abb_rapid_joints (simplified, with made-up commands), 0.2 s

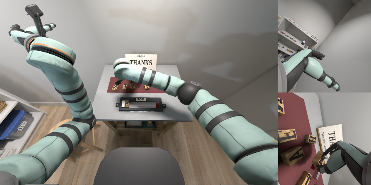R joints 78 11 -59 76 61 -128 90, 583 6 69, 8 -52 -85, 99 16 0, 21, tips 12 16 104, 13 63 105, 6 37 54. L joints 50 8 4 134 89 112 -117, 512 335 369, 98 21 -3, 21 -98 0, 81, tips 13 10 103, 18 -89 104, 3 -89 105. Torso joints 193. Base. Head 0 45. Camera 171 1 500, 56 0 -83, 0 -100 0
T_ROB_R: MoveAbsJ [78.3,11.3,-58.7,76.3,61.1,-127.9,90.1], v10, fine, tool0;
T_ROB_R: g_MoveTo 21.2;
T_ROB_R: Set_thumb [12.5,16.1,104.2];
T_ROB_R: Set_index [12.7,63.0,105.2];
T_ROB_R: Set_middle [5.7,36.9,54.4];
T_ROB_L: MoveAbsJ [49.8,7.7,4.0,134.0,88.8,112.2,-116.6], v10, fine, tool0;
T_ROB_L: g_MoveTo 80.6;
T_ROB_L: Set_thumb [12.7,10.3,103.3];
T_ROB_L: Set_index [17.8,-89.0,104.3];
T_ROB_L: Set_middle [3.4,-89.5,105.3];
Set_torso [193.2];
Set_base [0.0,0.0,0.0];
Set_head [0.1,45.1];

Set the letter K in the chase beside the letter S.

T_ROB_R: MoveAbsJ [76.9,18.4,-61.6,89.2,60.0,-118.5,76.8], v300, fine, tool0;
T_ROB_R: g_MoveTo 6.4;
T_ROB_R: Set_thumb [13.7,34.7,100.1];
T_ROB_R: Set_index [14.7,45.0,101.2];
T_ROB_R: Set_middle [5.7,37.4,53.4];
T_ROB_L: MoveAbsJ [49.8,7.7,4.1,134.0,88.8,112.2,-116.7], v10, fine, tool0;
Set_base [-0.1,0.0,0.0];
Set_head [0.2,45.1];
